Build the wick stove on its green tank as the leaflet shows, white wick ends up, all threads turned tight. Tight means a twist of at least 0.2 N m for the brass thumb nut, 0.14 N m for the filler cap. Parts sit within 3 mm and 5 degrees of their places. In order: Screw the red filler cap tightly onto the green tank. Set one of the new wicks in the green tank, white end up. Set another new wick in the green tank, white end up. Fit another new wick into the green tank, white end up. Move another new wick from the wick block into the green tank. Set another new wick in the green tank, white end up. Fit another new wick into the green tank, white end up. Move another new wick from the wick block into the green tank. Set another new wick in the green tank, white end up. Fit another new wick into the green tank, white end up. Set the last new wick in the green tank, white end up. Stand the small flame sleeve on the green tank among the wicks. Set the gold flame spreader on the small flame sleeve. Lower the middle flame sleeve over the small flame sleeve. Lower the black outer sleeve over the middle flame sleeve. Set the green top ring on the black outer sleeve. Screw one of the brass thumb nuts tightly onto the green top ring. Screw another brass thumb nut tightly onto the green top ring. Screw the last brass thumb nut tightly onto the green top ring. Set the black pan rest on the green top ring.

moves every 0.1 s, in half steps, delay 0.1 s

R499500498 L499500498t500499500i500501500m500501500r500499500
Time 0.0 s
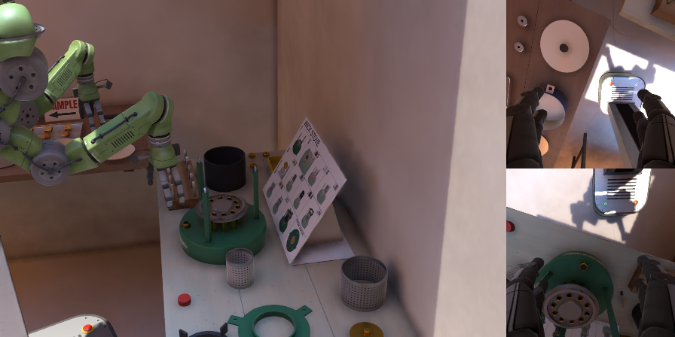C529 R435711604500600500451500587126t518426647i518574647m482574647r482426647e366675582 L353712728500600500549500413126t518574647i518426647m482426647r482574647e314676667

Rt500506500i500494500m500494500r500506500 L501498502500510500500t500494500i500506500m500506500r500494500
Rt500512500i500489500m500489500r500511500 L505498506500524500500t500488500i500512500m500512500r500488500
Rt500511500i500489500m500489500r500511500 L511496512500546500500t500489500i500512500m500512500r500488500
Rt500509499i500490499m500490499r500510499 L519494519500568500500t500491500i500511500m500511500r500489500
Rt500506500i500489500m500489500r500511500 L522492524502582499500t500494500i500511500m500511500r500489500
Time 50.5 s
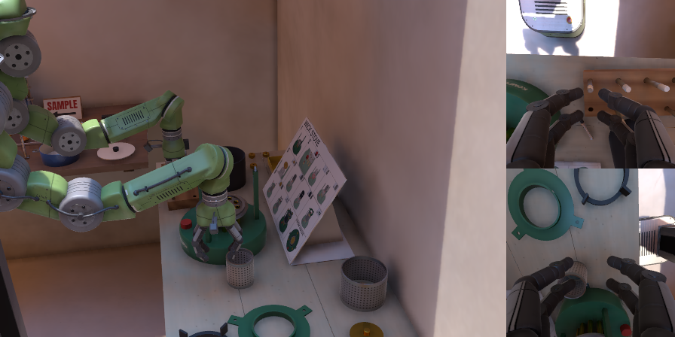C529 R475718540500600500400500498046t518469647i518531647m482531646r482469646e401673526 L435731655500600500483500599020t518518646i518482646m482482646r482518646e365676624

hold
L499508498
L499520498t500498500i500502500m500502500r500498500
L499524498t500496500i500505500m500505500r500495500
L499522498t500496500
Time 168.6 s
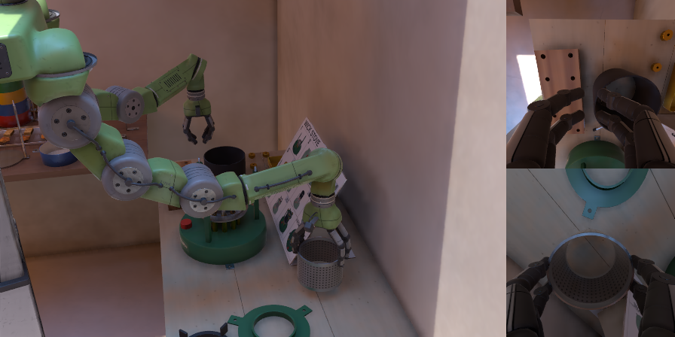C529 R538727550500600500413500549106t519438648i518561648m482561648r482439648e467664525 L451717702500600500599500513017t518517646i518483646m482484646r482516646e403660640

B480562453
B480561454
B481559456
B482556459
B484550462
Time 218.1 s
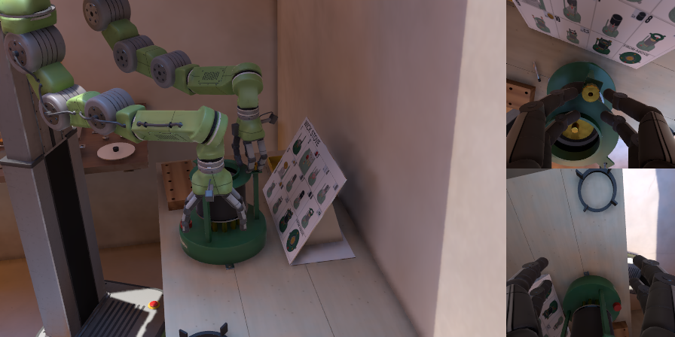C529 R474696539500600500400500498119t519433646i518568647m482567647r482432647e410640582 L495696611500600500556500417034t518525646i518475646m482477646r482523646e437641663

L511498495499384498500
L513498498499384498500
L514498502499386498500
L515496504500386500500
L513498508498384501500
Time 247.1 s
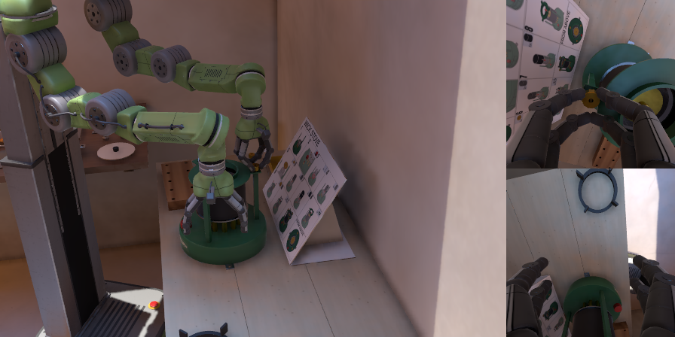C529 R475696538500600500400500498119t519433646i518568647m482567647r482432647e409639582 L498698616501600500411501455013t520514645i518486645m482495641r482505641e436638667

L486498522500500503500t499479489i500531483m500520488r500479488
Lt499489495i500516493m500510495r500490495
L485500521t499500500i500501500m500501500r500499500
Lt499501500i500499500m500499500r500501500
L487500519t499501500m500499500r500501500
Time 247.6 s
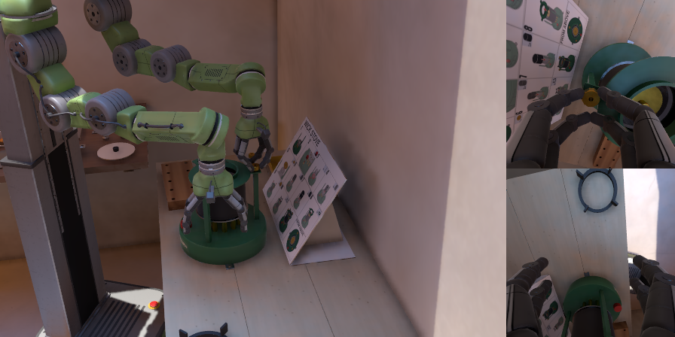C529 R475696538500600500400500498119t519433646i518568647m482567647r482432647e409639582 L497697617501600499410500456019t521517646i518482646m482494642r482506642e436638668

L490498510500472500500t500500499i500501499m500499499r500501499
L490500497500432500500t500501499i500499499m500498500r500502500
L491500487501404502500t499506499i500493500m500488502r500511502
L491498484501394502500t498507500i500493501m500486504r500514504
L492494486500392500500t498507501i500495501m500487504r500513504
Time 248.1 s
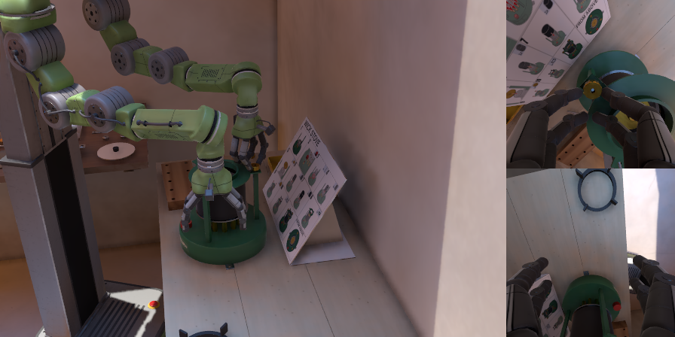C529 R475696539500600500400500498119t519433646i518568647m482567647r482432647e410639582 L495697616500600500451500413031t519524646i518477646m482484644r482515644e436640667

L492496489499392498500t499502501m500492503r500509503
L493498490497394500500t500499500m500495501r500507501
L497500490498394501500t500499500m500499500r500501500
L502502489498394501500t500495500i500506500m500506500r500493500
L505500486500394500500t500490500i500511500m500511500r500489500
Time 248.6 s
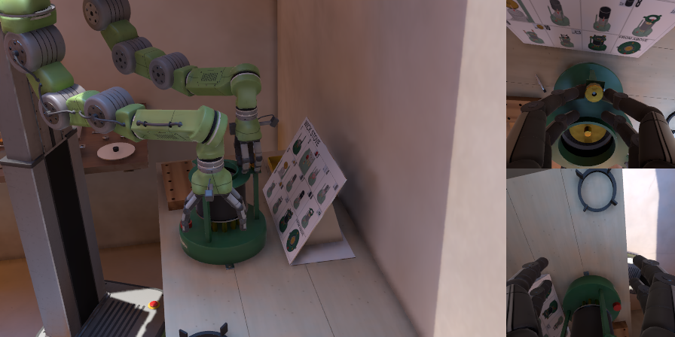C529 R474695539500600500400500498119t519433646i518568647m482567647r482432647e410639582 L494697613500600500535500406034t518526646i518476646m482476646r482524646e436643665

L506500491500420500500t500488500
L500500497500460500500t500501500i500505500m500505500r500495500
Lt500493497i500508497m500507497r500493497
Lt500483493i500524489m500520490r500480490
Lt500473488i500533481m500530482r500470482
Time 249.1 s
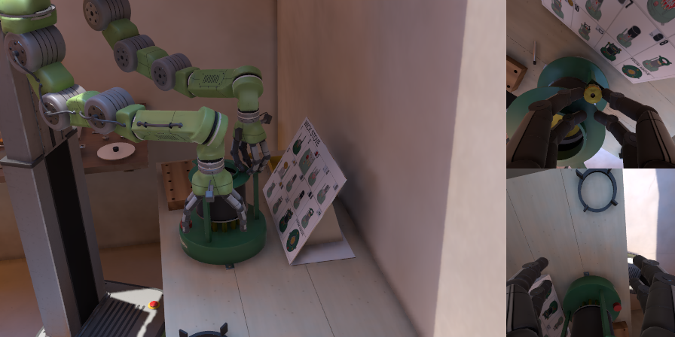C529 R474696539500600500400500498119t519433646i518568647m482567647r482432647e410639582 L495698611500600500573500432020t518521647i518485646m482493643r482507643e437643663

Lt501470485i500535478m500527482r500472482
Lt501469484i500536477m500527482r500473482
L496498505500510500500m500526483r500474483
L493496508500524500500
L493496510500532500500t500471485
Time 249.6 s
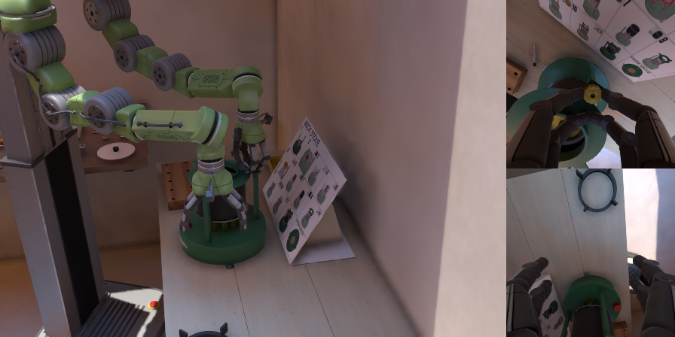C529 R475696539500600500400500498119t519433646i518568647m482567647r482432647e410639582 L495698611500600500569500428018t518519646i518485646m482495642r482505642e437643663

L493496510500534500500
L493496510500536500500
L493496510500536500500
L494496509500538500500
L494496509500538500500
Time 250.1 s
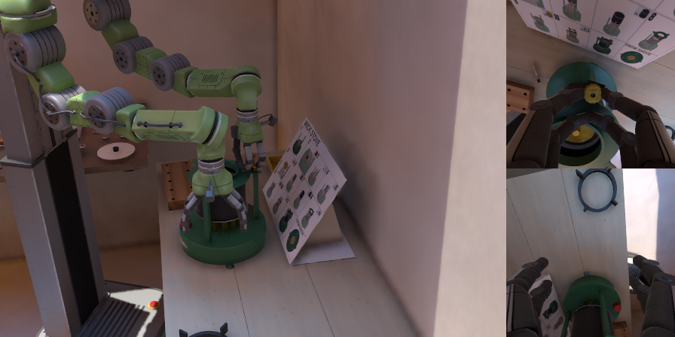C529 R475696539500600500400500498119t519433646i518568647m482567647r482432647e410639582 L494698612500600500544500410017t519519646i518486645m482495642r482505642e436644664

L494496509500532500500
L496496508500522500500
L495496506500516500500
L497498502500494500500
hold
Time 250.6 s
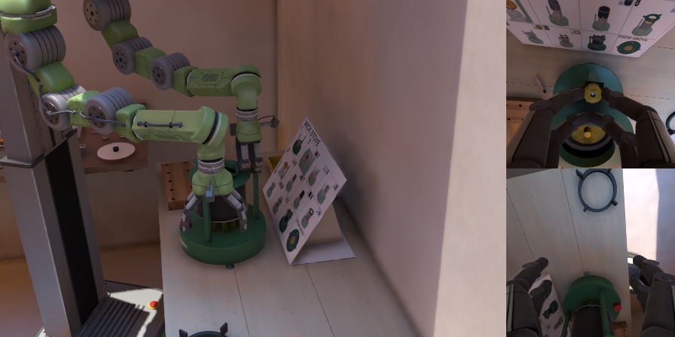C529 R475696539500600500400500498119t519433646i518568647m482567647r482432647e410639582 L494698613500600500528500404017t520519646i518486645m482495642r482505642e436643665

hold
Li501536478
Li501536478
L498498504500510500500i502536478
L498498504500526500500i502536478
L499498506500538500500i502537478
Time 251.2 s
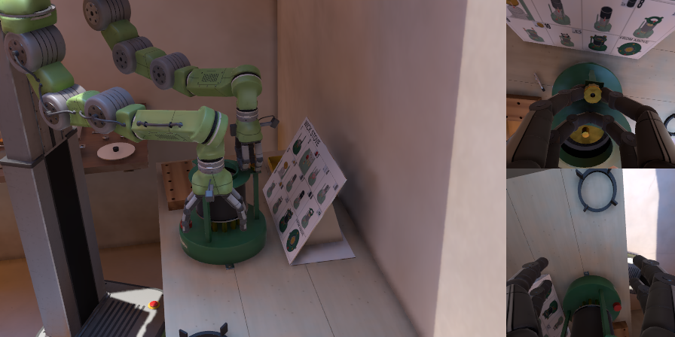C529 R475696539500600500400500498119t519433646i518568647m482567647r482432647e410639582 L494698613500600500527500404018t520519646i518485646m482495642r482505642e436643664

L499498506499544498500i502537477
L500498507499544498500i502538477
L495498506500542500500t498472486i502537477
L489498505500534500500i502537477
L488496504t499474487i503537477
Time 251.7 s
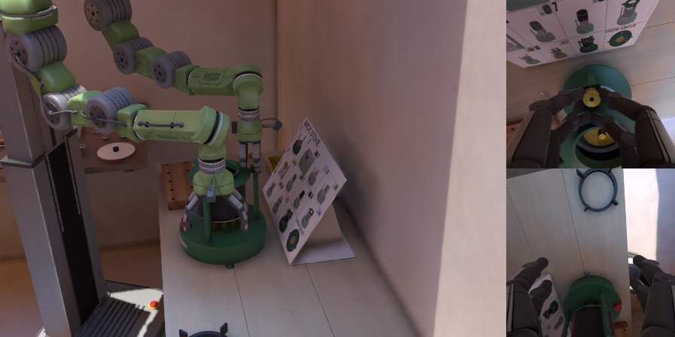C529 R475696539500600500400500498119t519433646i518568647m482567647r482432647e410639582 L496698614500600500491500400015t519517645i518485645m482495642r482505642e436642665

Li503538477
Li503538477
Lt498474487i503537477
Lt499486495i502521491m500514493r500486493
L487498502t500501500i500501500m500501500r500499500
Li500499500m500499500r500501500
Lt500501500i500499500m500499500r500501500
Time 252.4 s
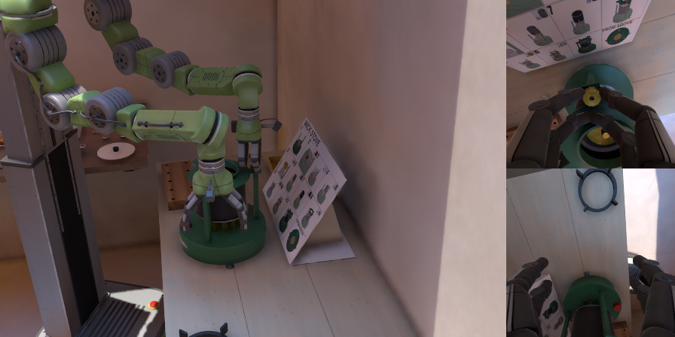C529 R475696539500600500400500498119t519433646i518568647m482567647r482432647e409639582 L495698614501600500487500401019t520519646i518484646m482494643r482506643e436642665

L492490503t500501499i500500499m500499499r500501499
L497474502t500502499i500500499m500498499r500502499
L499460513500498500500t499509500i500492499m500486502r500514502
L500458530500496500500i500490500m500483504r500517504
L498472558500492500500t499505501i500492501m500484504r500516504
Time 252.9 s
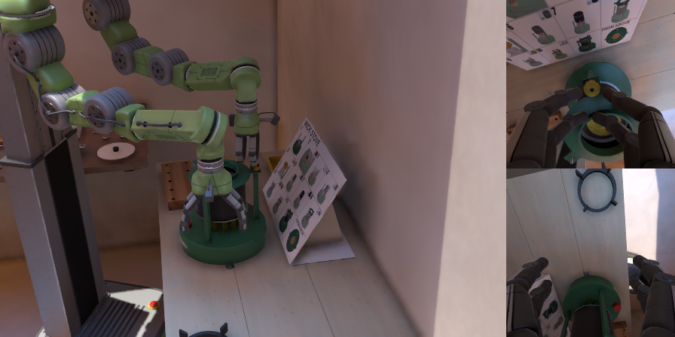C529 R474696539500600500400500498119t519433646i518568647m482567647r482432647e410639582 L494692615500600500487500401031t520525646i518478646m482486643r482514643e436640666

L497488584500486500500t499501501m500490502r500510502
L496512600501482502500
L497532604501482502500
L497550601501484502500
L498556596501484502500m500499500r500501500
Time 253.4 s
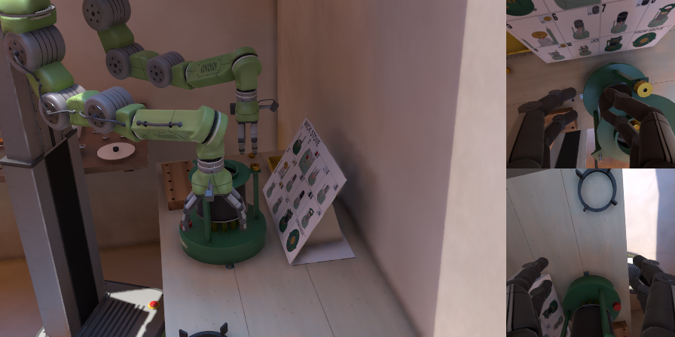C529 R474695539500600500400500498119t519433646i518568647m482567647r482432647e410639582 L494694637500600499500499400039t519528647i518472647m482473646r482527646e431647678

L498558593501484502500
L497558594500484500500
L498558596502484499500
L495558595502484499500
L495558595500484500500
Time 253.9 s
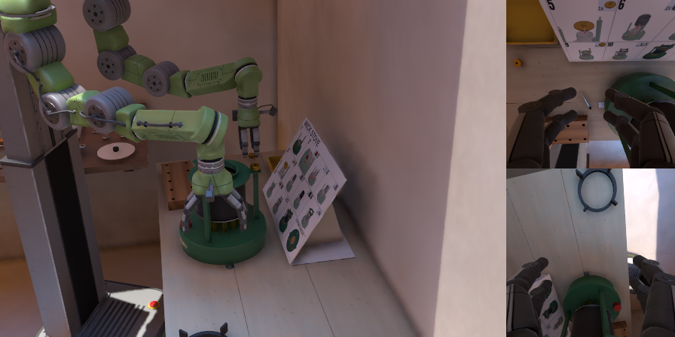C529 R474696539500600500400500498119t519433646i518568647m482567647r482432647e410639582 L494709661500600499515499401039t519528647i518472647m482472646r482528646e425659692

L497558594500484500500
L500558594503484500500
L498560593503484500500
L497558594500484500500
L497556594500484500500
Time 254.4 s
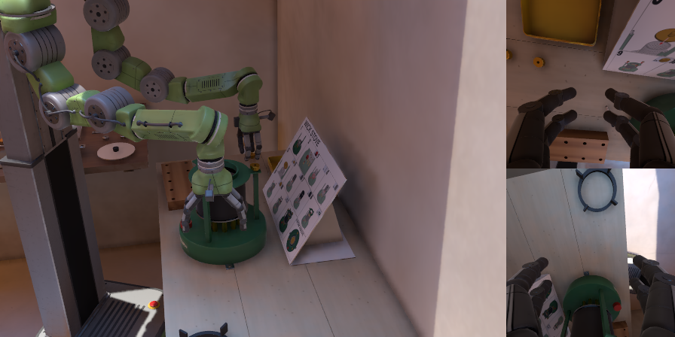C529 R475696539500600500400500498119t519433646i518568647m482567647r482432647e410639582 L494725686500600500529500404039t519528647i518472647m482472646r482528646e419668702

L497558594502484499500
L498558593502484499500
L497556591502484499500
L498552586502484499500
L498548568502488499500
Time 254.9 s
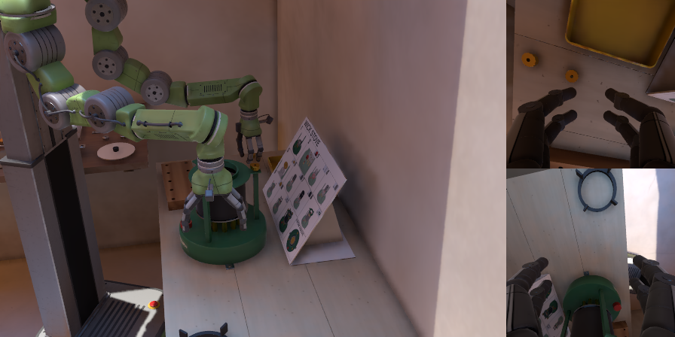C529 R474695539500600500400500498119t519433646i518568647m482567647r482432647e410639582 L494740710500600500543500410039t519528647i518472647m482472646r482528646e417674710

L498542541500494500500
L497528517
L496512505500498497500
hold
hold
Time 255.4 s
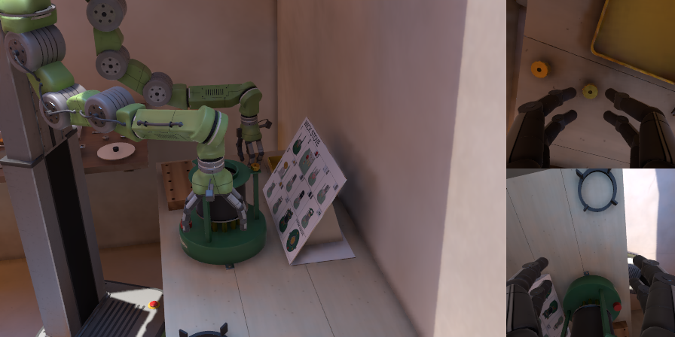C529 R475695539500600500400500498119t519433646i518568647m482567647r482432647e410639582 L494748717500600500547499412039t519528647i518472647m482472646r482528646e417676713

hold
hold
hold
L499502498
hold
hold
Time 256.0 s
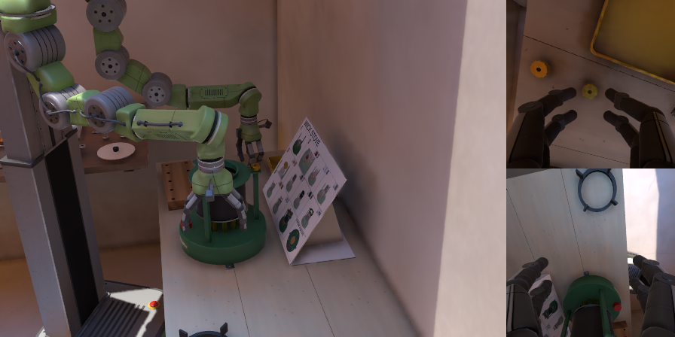C529 R475695539500600500400500498119t519433646i518568647m482567647r482432647e410639582 L494749717500600500547500412039t519528647i518472647m482472646r482528646e416676713

hold
L493504500501500502500
L490508500
L491514501
L496514501t500497500i500503500m500502500r500498500
L498518501t500491500i500509500m500508500r500492500
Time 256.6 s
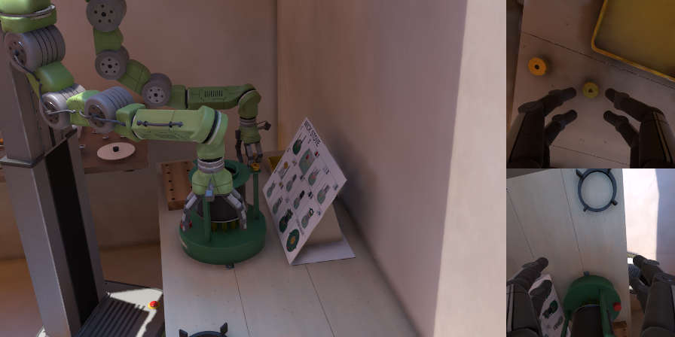C529 R474695539500600500400500498119t519433646i518568647m482567647r482432647e410639582 L492750717500600500547500412039t519528647i518472647m482472646r482528646e416677713

L498518501t500488500i500512500m500511500r500489500
L498514501t500489500i500512500m500511500r500489500
Lt500495500i500506500m500505500r500495500
Lt500501499i500500499m500505500r500495500
Lt500494498i500508497m500504499r500496499
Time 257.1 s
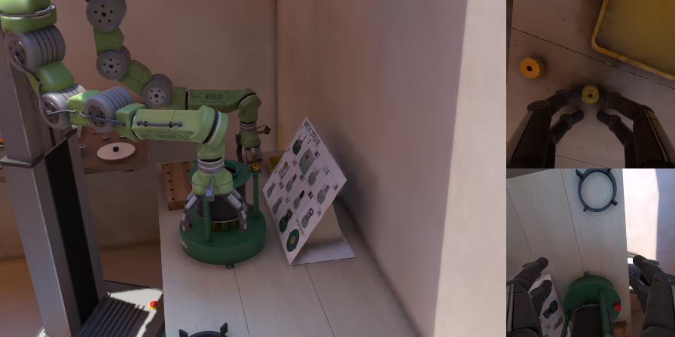C529 R475695539500600500400500498119t519433646i518568647m482567647r482432647e410639582 L492754717500600500547500412021t519517648i518480648m482484646r482516646e416678713

L498502501t500488495i500517493m500512495r500488495
Lt500482493i500525490m500519491r500481491
Lt500482493i500526489m500517492r500483492
Li500526489
R494498499 L497496500
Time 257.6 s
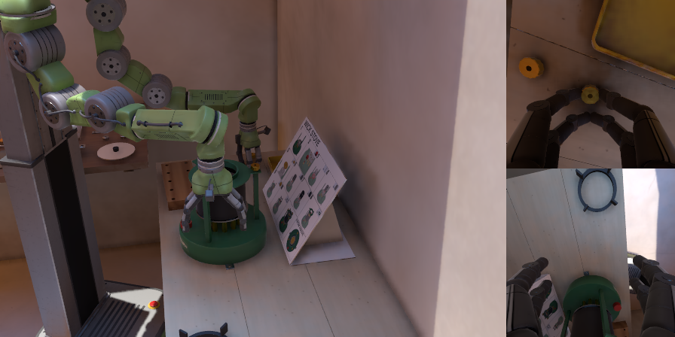C529 R475695539500600500400500498119t519433646i518568647m482567647r482432647e410639582 L492754717500600500547500412018t519516646i518482647m482494642r482506642e416678713

R485498489500504500500 L498484497500496500500
R472498476500508500500e489514488 L497470490500490500500
R453498453500514500500e480516480 L492456466500468500500
R436500436500520500500e474512472 L485448442500446500500
R429500426500522500500 L482440424500428500500
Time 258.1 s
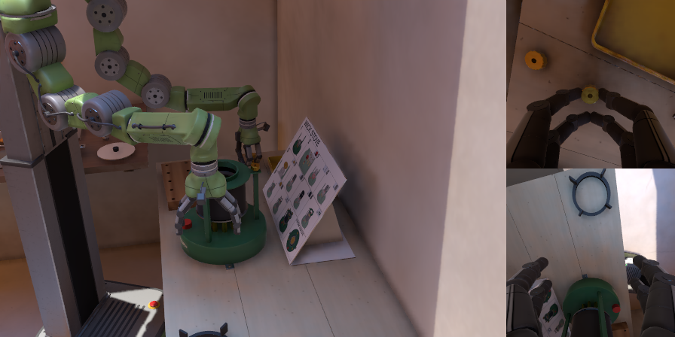C529 R470695534500600500400500504119t519433646i518568647m482567647r482432647e407641580 L492749714500600500556501417018t519516647i518482647m482494642r482506642e415678712

R429502430500522500500 L479436414500418500500
R444500447500518500500 L481434410500416500500
R463498463500512500500 L482432411498414501500
R483498483 L482434414498414501500
R493498498 L482434414498414501500
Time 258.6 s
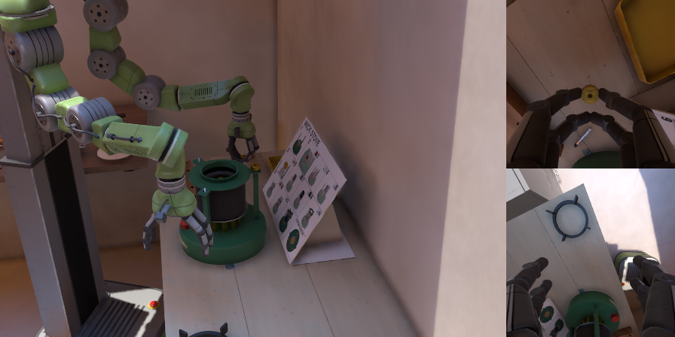C529 R454696518501600500402501521119t519433646i518568647m482567647r482432647e400642573 L487733692500600501597500474018t519516647i518482647m482494642r482506642e411676706

L481434413498414501500
L482432411498414501500
L481432413498416501500
L481432413500416500500
L481432413500414500500
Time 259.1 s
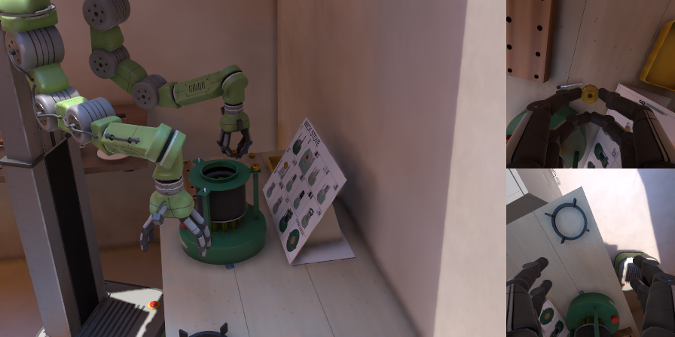C529 R454696517500600500402500521119t519433646i518568647m482567647r482432647e400642573 L482716669500600500587500549018t519516647i518482647m482494642r482506642e414672698

L481432413498414501500
L482432414498416501500
L482434414498416501500
L480440411498414501500
L477448408499414498500
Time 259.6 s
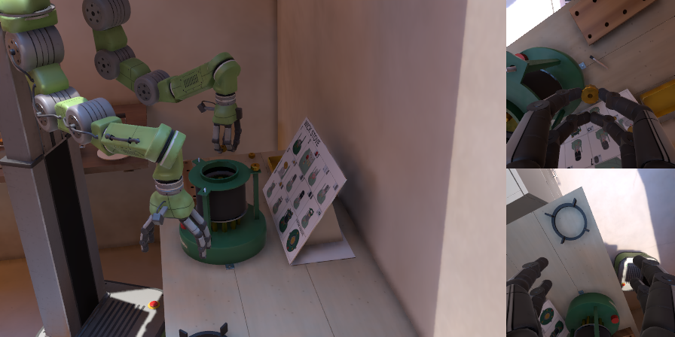C529 R454696517500600500402500521119t519433646i518568647m482567647r482432647e400642573 L478698645500600501529499596018t519516647i518482647m482494642r482506642e419663687

L477460403499416498500
L477468398498416501500
L476472396498414501500
L477472398497414500500
L477474398499414498500
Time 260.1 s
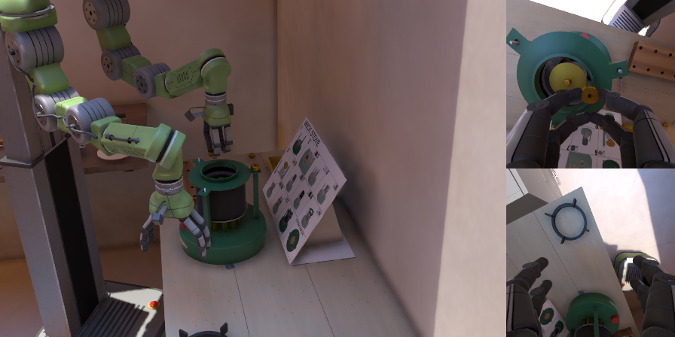C529 R454696517500600500402500521119t519433646i518568647m482567647r482432647e400642573 L472688619499600501454499589018t519516647i518482647m482494642r482506642e422653671

L477474398499416498500
L477474408497422500500
L481478423496434498500
L488492449497454500500
L492504476497474500500
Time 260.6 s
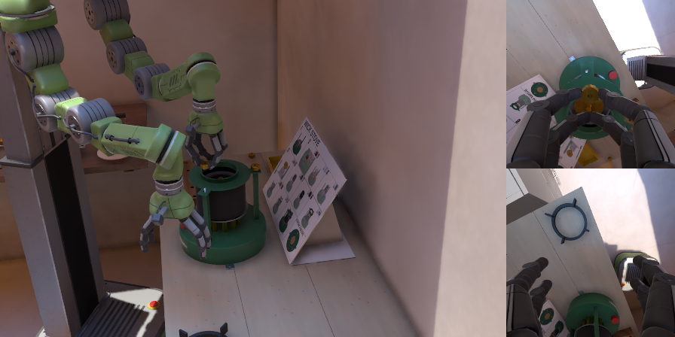C529 R454696517500600500402500521119t519433646i518568647m482567647r482432647e400642573 L467683593499600501407499538018t519516647i518482647m482494642r482506642e425646652

L496506495
L498502504
L498498507499500498500
hold
hold
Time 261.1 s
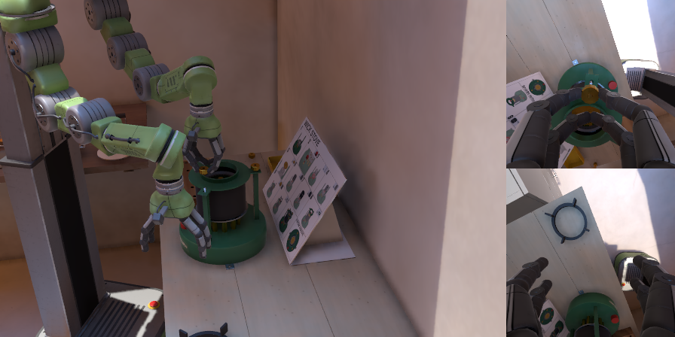C529 R454696517500600500402500521119t519433646i518568647m482567647r482432647e400642573 L466684589500600500404500526018t519516647i518482647m482494642r482506642e425646650

hold
hold
L499496506
R498496507 L499496508
hold
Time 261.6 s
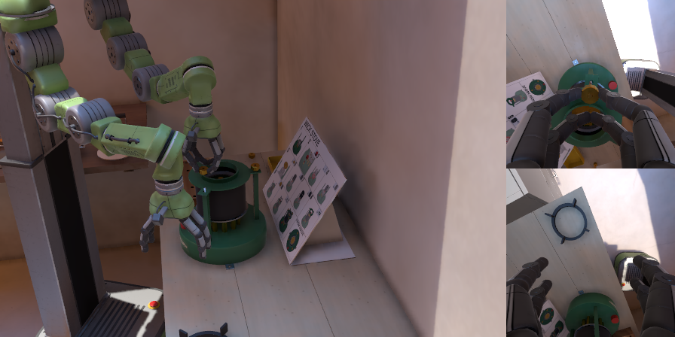C529 R454696517500600500402500521119t519433646i518568647m482567647r482432647e400642573 L466684589500600500404500527018t519516647i518482647m482494642r482506642e425646650

hold
R498498504
hold
L496506505
L496524505
L496540505
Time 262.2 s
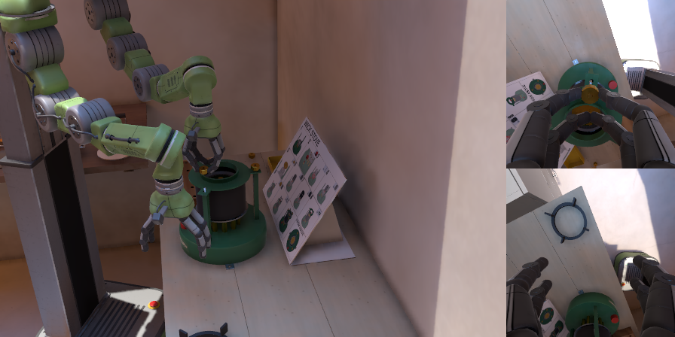C529 R454696517500600500402500521119t519433646i518568647m482567647r482432647e400642573 L466684589500600500404500527018t519516647i518482647m482494642r482506642e425647650

L496546505
L496540505
L498528504
L497518502
L497514502
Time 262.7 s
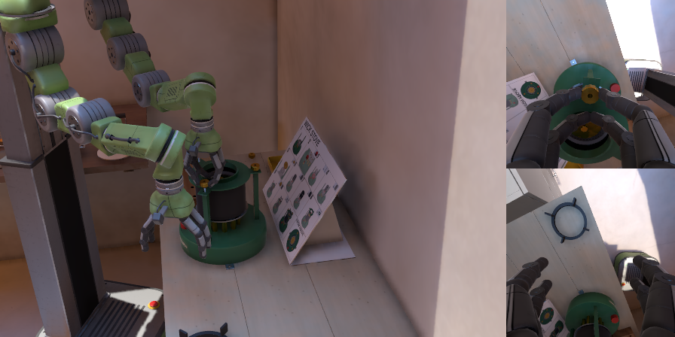C529 R454696518500600500402500521119t519433646i518568647m482567647r482432647e400642573 L466694589500600500404500527018t519516647i518482647m482494642r482506642e424652652

L496510505
hold
L498500504
hold
hold
L503500500500550500500
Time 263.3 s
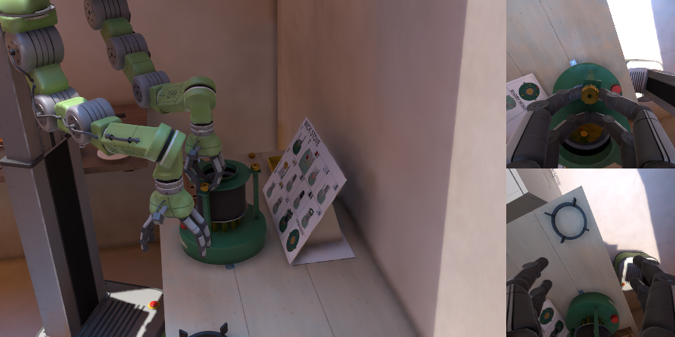C529 R454696518500600500402500521119t519433646i518568647m482567647r482432647e400642573 L466697589500600500404500527018t518516647i518482647m482494642r482506642e424652652

L510500497500598500500
L512500493500622500500
L510500490500624500500
L506500488500624500500
L502500486499624498500
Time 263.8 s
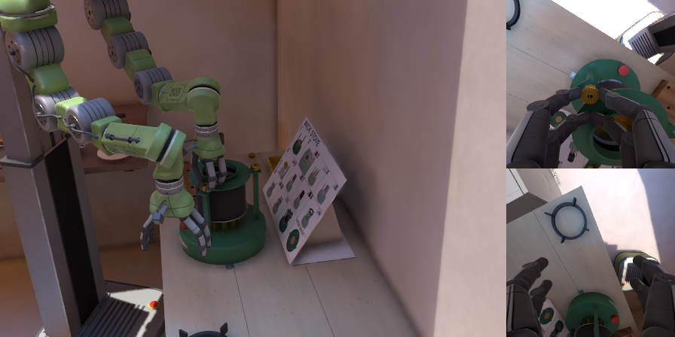C529 R454696518500600500402500521119t519433646i518568647m482567647r482432647e400642573 L468697588499600500450500586018t519516647i518482647m482494642r482506642e425648650

L497500485499624498500
L494500485500622500500
L491500487500622500500
L486500488499624498500
L483500490499624498500
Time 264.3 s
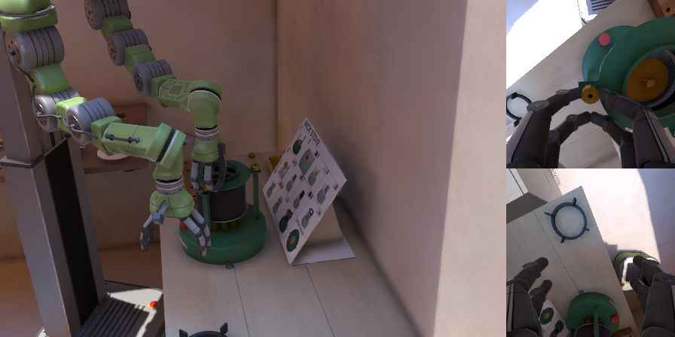C529 R454696518500600500402500521119t519433646i518568647m482567647r482432647e400642573 L469697583499600500555500584018t519516647i518482647m482494642r482506642e426642647

L481500494500622500500
L479500498500622500500
L480500503500624500500
L478500506498624501500
L480500510498624501500t500482492i500525490
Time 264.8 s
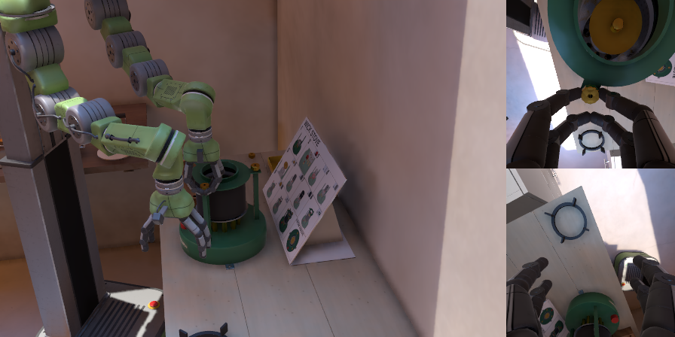C529 R454696518500600500402500521119t519433646i518568647m482567647r482432647e400642573 L465697581500600500599500488018t519516647i518482647m482494642r482506642e424642646

L481500514500622500500
L483500517500622500500e490514510
L487500519500622500500e495516511
L491500521500624500500
L496500522500622500500
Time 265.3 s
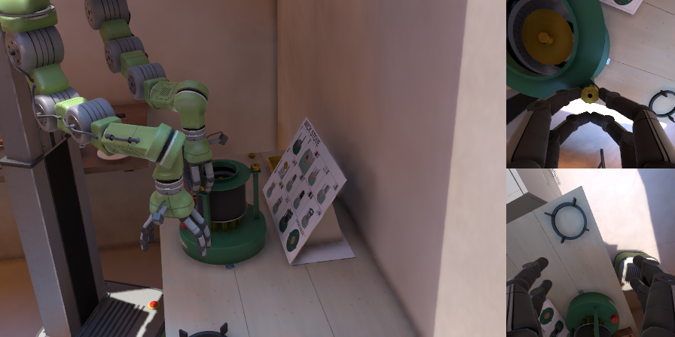C529 R454696517500600500402500521119t519433646i518568647m482567647r482432647e400642573 L461697584500600500534500406018t519516647i518481647m482494642r482506642e421646649

L499500523500622500500
L504500522500624500500
L507500520501624502500t500487494i500519493m500508496r500492496
L510500517501622502500t500495498i500507498m500503499r500497499
L509500513500606500500t500501500i500499500m500499500r500501500
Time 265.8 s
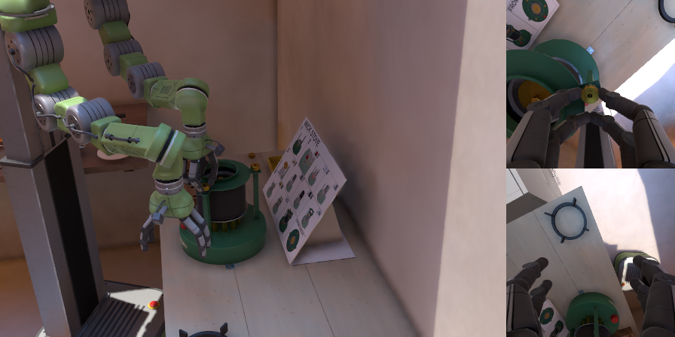C529 R454696518500600500402500521119t519433646i518568647m482567647r482432647e400642573 L462697588500600500431500428018t519516647i518481647m482494642r482506642e420645653

L502498506500528500500t500501500i500499500m500499500r500501500
L491498501500442500500t500502500i500499500m500498500r500502500
L486496495500394500500t500502500i500498500m500498500r500502500
L486492491500386500500t500505500i500495500m500492501r500508501
L491490487500384500500t500508499i500494499m500487502r500513502
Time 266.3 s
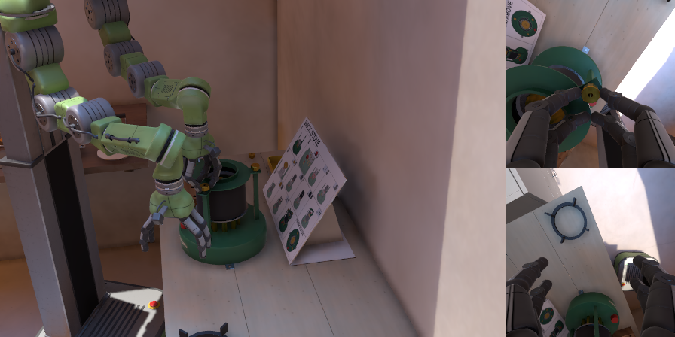C529 R454696517500600500402500521119t519433646i518568647m482567647r482432647e400642573 L462697589500600500429500430024t519519647i518479647m482492643r482508643e420645653

L493492488500384500500t500506500i500497500m500487503r500513503
L498494487500384500500t500502500i500499500m500490503r500510503
L499496486500386500500r500506502
L502498486500386500500m500497501
L506498488499384498500m500498500r500502500
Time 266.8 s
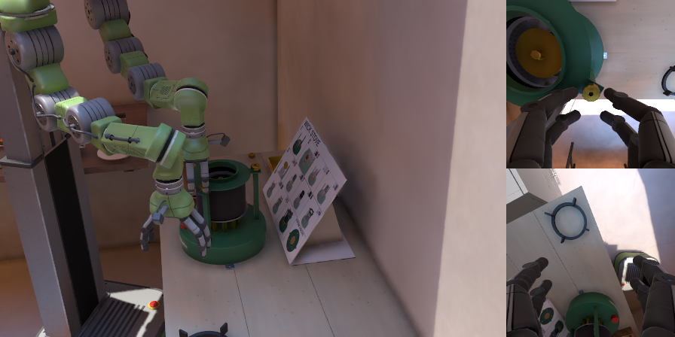C529 R454696518500600500402500521119t519433646i518568647m482567647r482432647e400642573 L461696584499600500524501403035t519525647i518474647m482477646r482523646e421645650

L509498491499384498500
L511496495500384500500
L513496498500384500500
L514498499500384500500
L515498504500384500500
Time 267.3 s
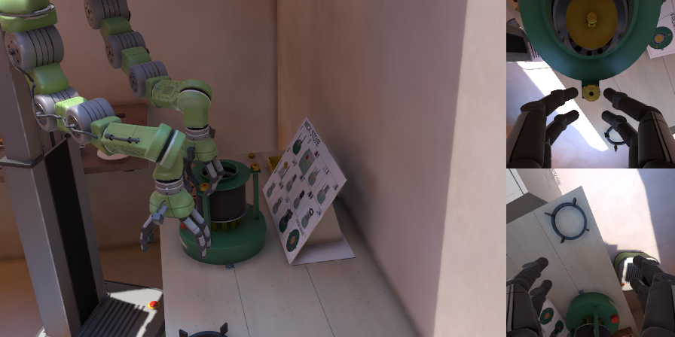C529 R454696517500600500402500521119t519433646i518568647m482567647r482432647e400642573 L463696581500600500596501472035t519525647i518474647m482475646r482525646e423643647

L516496508500386500500
L514498512499386498500
L512498513499384498500
L507498517500384500500
L507496520500384500500
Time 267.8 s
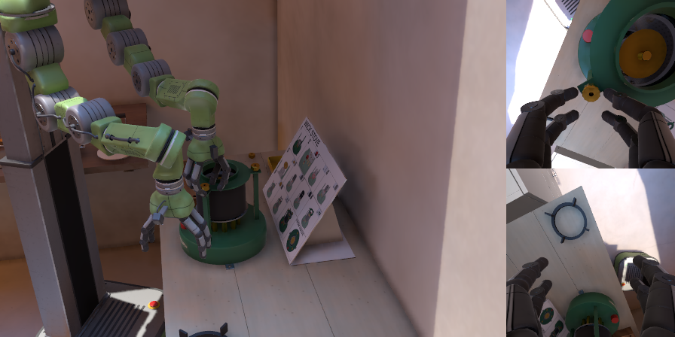C529 R454696517500600500402500521119t519433646i518568647m482567647r482432647e400642573 L468696582500600500573500568035t519525647i518474647m482475646r482525646e425642647

L504500522500384500500
L501500522500386500500
L495500521500386500500
L493502520500386500500
L490504520500384500500
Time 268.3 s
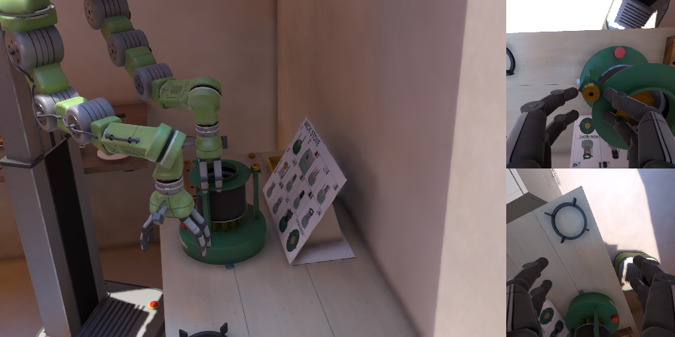C529 R454696518500600500402500521119t519433646i518568647m482567647r482432647e400642573 L469696587500600500469500595035t519525647i518474647m482475646r482524646e425647650

L486506518500384500500t499497500i500504500m500502500r500499501
L483506517500384500500t499491500i500509500m500508500r500496502
L482502513500392500500t500493500i500506499m500506500r500497501
L489496508498432501500t500495498i500508497m500508498r500492498
L494496505500474500500t500490496i500516494m500515495r500484494
